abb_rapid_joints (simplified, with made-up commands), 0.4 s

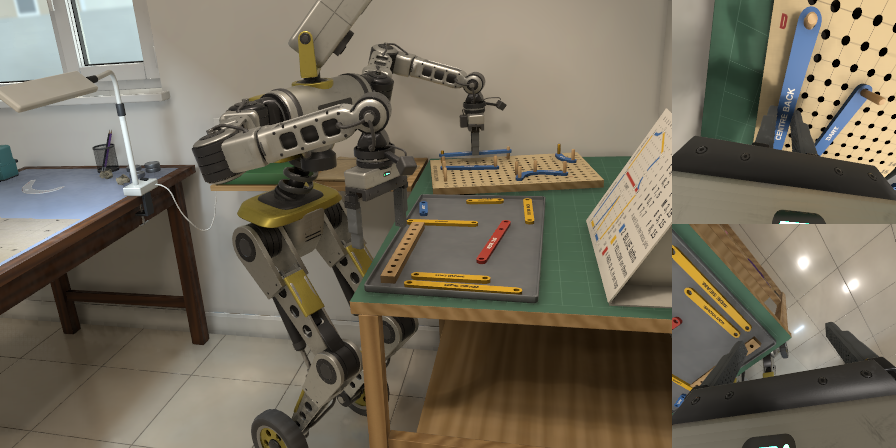R joints 89 53 -76 86 89 -104 33, 490 -310 163, 0 0 -100, 0 -100 0, 110. L joints 72 129 -91 107 -84 72 14, 132 592 59, 0 0 -100, 60 -80 0, 20. Torso joints 307. Base. Camera 1173 -1108 564, -66 67 -34, 73 68 -9
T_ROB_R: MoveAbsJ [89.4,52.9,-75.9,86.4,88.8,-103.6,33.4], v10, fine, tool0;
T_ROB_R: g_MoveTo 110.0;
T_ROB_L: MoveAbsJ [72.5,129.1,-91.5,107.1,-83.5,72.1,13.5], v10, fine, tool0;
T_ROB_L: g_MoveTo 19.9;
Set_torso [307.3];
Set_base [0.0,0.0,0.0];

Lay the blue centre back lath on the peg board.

T_ROB_L: MoveAbsJ [72.4,127.7,-95.5,106.4,-84.7,68.1,13.9], v60, fine, tool0;
T_ROB_L: g_MoveTo 0.0;
